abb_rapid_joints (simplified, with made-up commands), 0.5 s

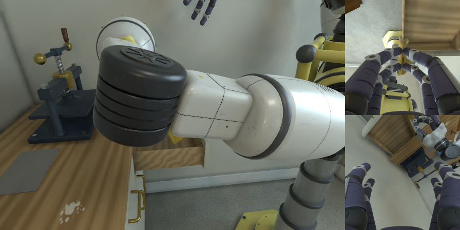R joints 159 10 -122 81 -27 60 136, 654 87 1360, 39 42 -82, -20 91 37, 202, tips 29 -117 235, 29 116 235, -29 116 235, -29 -116 235. L joints 120 57 -109 104 -48 92 0, 552 360 968, -30 -30 -91, 70 -71 0, 1, tips 29 14 235, 29 -12 236, -29 -14 233, -29 13 233. Torso joints 482. Camera 82 948 1350, 56 -69 -46, -78 -62 -1
T_ROB_R: MoveAbsJ [158.7,10.1,-122.5,80.8,-27.3,60.4,136.3], v10, fine, tool0;
T_ROB_R: g_MoveTo 201.7;
T_ROB_R: Set_thumb [29.5,-116.6,234.6];
T_ROB_R: Set_index [29.5,116.5,234.7];
T_ROB_R: Set_middle [-29.5,116.5,234.7];
T_ROB_R: Set_ring [-29.5,-116.4,234.7];
T_ROB_L: MoveAbsJ [120.4,57.2,-109.1,104.0,-48.0,92.5,0.5], v10, fine, tool0;
T_ROB_L: g_MoveTo 0.5;
T_ROB_L: Set_thumb [29.3,13.8,235.5];
T_ROB_L: Set_index [29.5,-12.3,235.9];
T_ROB_L: Set_middle [-29.5,-14.1,233.1];
T_ROB_L: Set_ring [-29.5,12.6,232.8];
Set_torso [481.9];

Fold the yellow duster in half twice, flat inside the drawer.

T_ROB_R: Set_thumb [29.5,-116.6,234.7];
T_ROB_R: Set_index [29.5,116.3,234.7];
T_ROB_R: Set_middle [-29.5,116.3,234.7];
T_ROB_R: Set_ring [-29.5,-116.3,234.7];
T_ROB_L: MoveAbsJ [116.9,58.0,-109.2,100.8,-45.4,93.2,-3.5], v50, fine, tool0;
T_ROB_L: g_MoveTo 0.1;
T_ROB_L: Set_thumb [29.6,5.1,232.1];
T_ROB_L: Set_index [29.5,1.4,230.4];
T_ROB_L: Set_middle [-29.5,-10.0,231.7];
T_ROB_L: Set_ring [-29.5,7.9,230.8];
